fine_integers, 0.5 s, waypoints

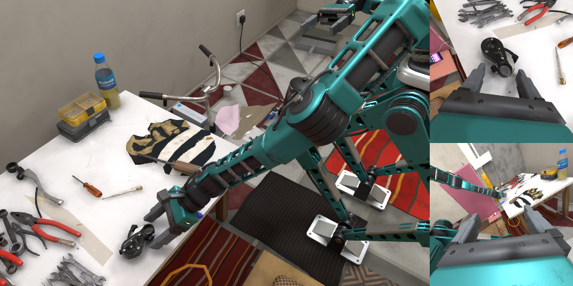R 320 -60 280, 18 97 -14, 93 -21 -30, 94. L 388 649 24, 44 60 -67, 81 -59 0, 68. Camera 15 894 771, 41 -56 -72, -81 -58 -1
31960,-6037,27997,-15702,-9442,-10554,9400,38807,64865,2353,-22928,-11682,-10260,6800

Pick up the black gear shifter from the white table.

31964,-6041,27976,-15696,-9442,-10555,9400,39156,65349,1825,-22914,-11681,-10265,6800
